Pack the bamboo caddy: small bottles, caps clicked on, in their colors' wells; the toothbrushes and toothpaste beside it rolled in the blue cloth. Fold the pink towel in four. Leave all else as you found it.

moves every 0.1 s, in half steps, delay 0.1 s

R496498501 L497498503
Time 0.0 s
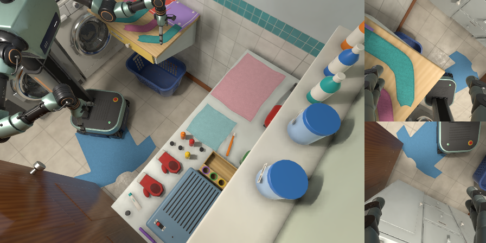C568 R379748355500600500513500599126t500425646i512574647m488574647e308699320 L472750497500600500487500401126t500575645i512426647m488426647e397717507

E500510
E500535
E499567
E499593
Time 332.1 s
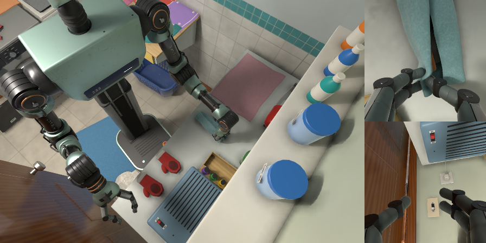C568 R450705243549564441577500564045t500468645i512531646m488530646e372715318 L555782340500600500584500554000t500507642i512492644m488491645e500712397

L516498516500472500500
L512502513500476500500
L511502512501482498500
L508502509500486497500
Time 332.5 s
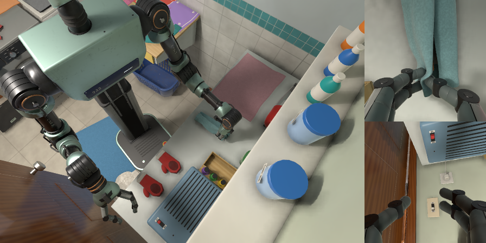C568 R450705243549564441577500564045t500468645i512531646m488530646e372715318 L558782343500600500572500569000t500507642i512492644m488491645e503711399

hold
L499498504500498500500m500515493
hold
L499498502
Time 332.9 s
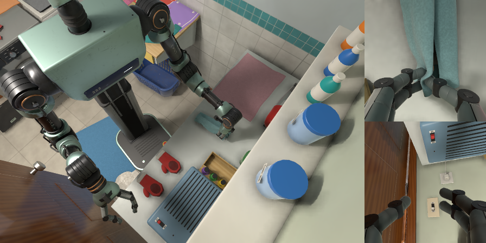C568 R450705243549564441577500564045t500468645i512531646m488530646e372715318 L559782344500600500569500572000t500507642i512493644m488491645e503711400

hold
hold
L497498500
hold
L497498500
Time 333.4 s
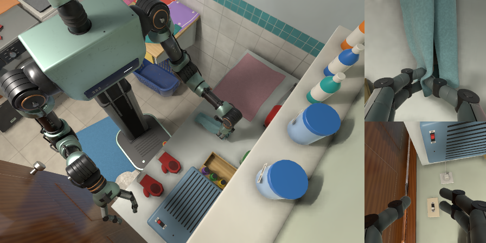C568 R450705243549564441577500564045t500468645i512531646m488530646e372715318 L559782344500600500569500572000t500507642i512493644m488491645e503711400

hold
hold
hold
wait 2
L499500502t500485492i500513494m500514494
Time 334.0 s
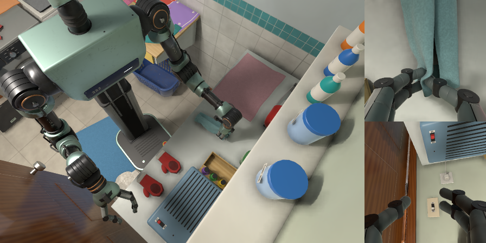C568 R450705243549564441577500564045t500468645i512531646m488530646e372715318 L559782344500600500569500572000t500507642i512493644m488491645e503711400

L499502502t500494497i500505498m500506497
Lt500511502i500489501m500490501
L497496500t500511503i500491502m500492502
L497494500t500521503i500481502m500483502
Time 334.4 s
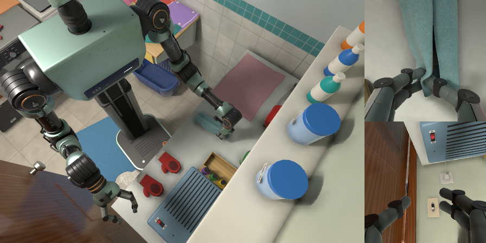C568 R450705243549564441577500564045t500468645i512531646m488530646e372715318 L559783344500600500569500572001t500508642i512491645m488490645e503711399

L497492500m500486501
L499494502m500490500
Lt500504500i500496500
hold
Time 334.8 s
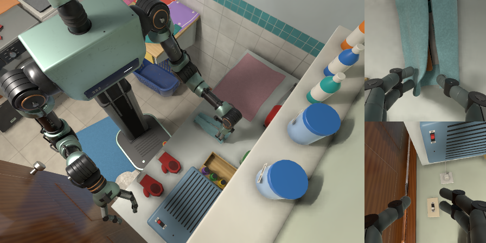C568 R450705243549564441577500564045t500468645i512531646m488530646e372715318 L559782343500600500569500572036t500528646i512474647m488474647e503711399

Lt500499500
L499496502t500501500i500498500m500498500
L499490502500498500500
L499482502501498498500t500504500i500496500m500496500
L496474502503496497500t500504500i500496500m500496500
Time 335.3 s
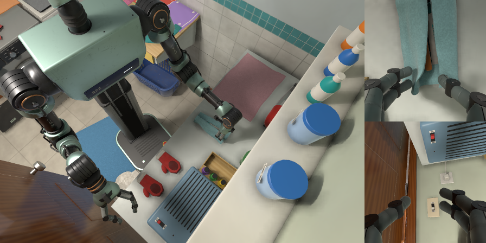C568 R450705243549564441577500564045t500468645i512531646m488530646e372715318 L559781344501600500568499573040t500529645i512472647m488472646e503711400

L493472502505496497500t500504500i500496500
L492478504505496497500t500506500i500494500m500495500
L492486506505496494500t500504500i500496500
L487494510508494494500t500507500i500493500m500493500
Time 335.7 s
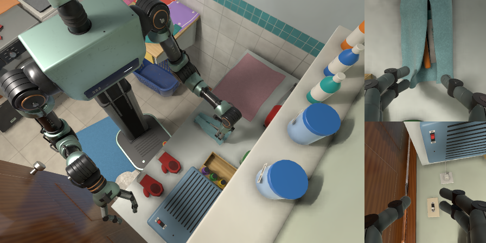C568 R450705243549564441577500564045t500468645i512531646m488530646e372715318 L558776344503600504566495575051t500535645i512467647m488467646e502711400

L483498511508494494500t500503500i500496500m500496500
L477500512508494494500t500507500i500492500m500492500
L473500517508494491500t500503500i500496500m500496500
L468500520508494491500t500508500i500492500m500492500
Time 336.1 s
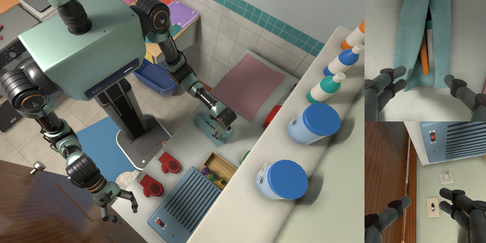C568 R450705243549564441577500564045t500468645i512531646m488530646e372715318 L554776347508599510562487577063t500540646i512460647m488461647e497713400

L465500520509494492500t500504500i500497500m500496500
L465502520508494494500t500508500i500493500m500492500
L468504520505494494500t500504500i500497500m500496500
L473502517505496494500t500506500i500494500m500494500
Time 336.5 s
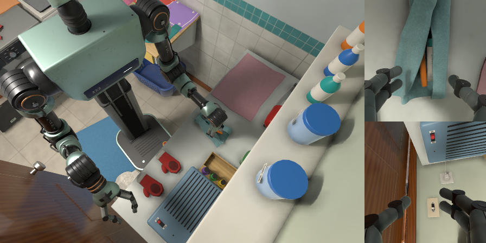C568 R450705243549564441577500564045t500468645i512531646m488530646e372715318 L547776351513598516558480579076t500547646i512454647m488454647e489715402

L478502513505498497500
L488500508
hold
hold
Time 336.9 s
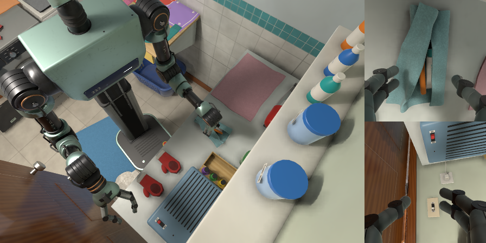C568 R450705243549564441577500564045t500468645i512531646m488530646e372715318 L544777353515597519556476579084t500552646i512450647m488450647e484716403

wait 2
L491498505
L481498510501502498500
L474500515503504497500
L472502515503504497500
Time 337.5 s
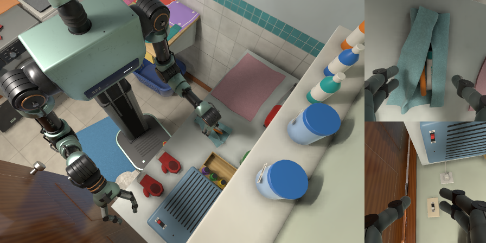C568 R450705243549564441577500564045t500468645i512531646m488530646e372715318 L542777354515597519557476579084t500552646i512450647m488450647e482716404

L470502517503504500500
L473502517504504498500
L476504516504504498500
L479506516504504498500
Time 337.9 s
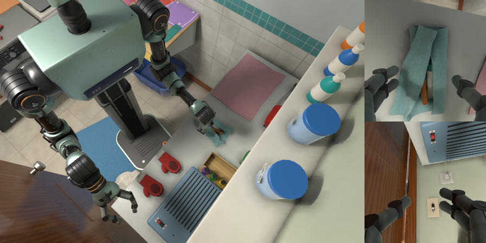C568 R450705243549564441577500564045t500468645i512531646m488530646e372715318 L536778357517596521559473576084t500552646i512450647m488450647e475716406

L481510516503504500500
L483514514501502498500
L484522516501502498500
L489526517503500497500
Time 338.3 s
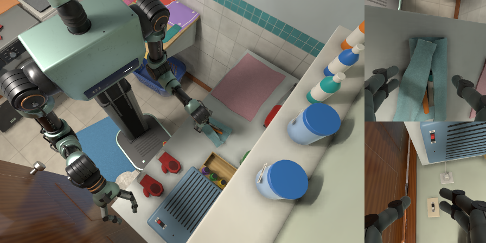C568 R450705243549564441577500564045t500468645i512531646m488530646e372715318 L532780360519596522560471574084t500552646i512450647m488450647e470716408

L501520517
L510510519
L517504520
L520500520
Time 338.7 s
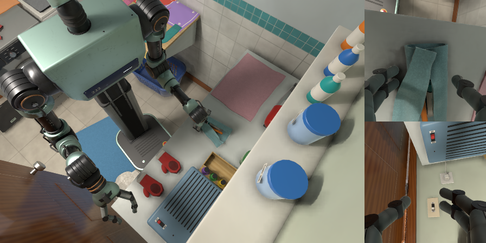C568 R450705243549564441577500564045t500468645i512531646m488530646e372715318 L532784363520595523560469574084t500552646i512450647m488450647e470716410

L522498508
L524496494
L525496482
L528494479
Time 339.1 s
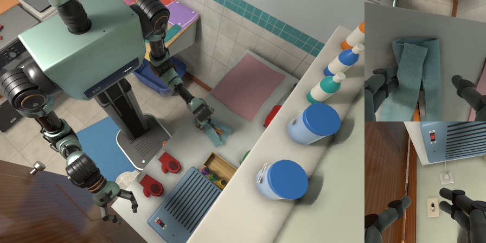C568 R450705243549564441577500564045t500468645i512531646m488530646e372715318 L537784365520595523560469574085t500552646i512450647m488450647e475716411

L524496481
L524496481
L521496481
L521496481
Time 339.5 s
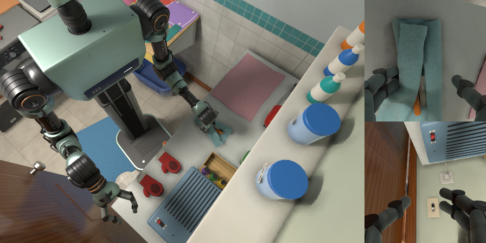C568 R450705242549564441577500564045t500468645i512531646m488530646e372715318 L543784360520595524560469574085t500552646i512450647m488450647e480716407

L520496480
L521494478
L518494481
L516494484
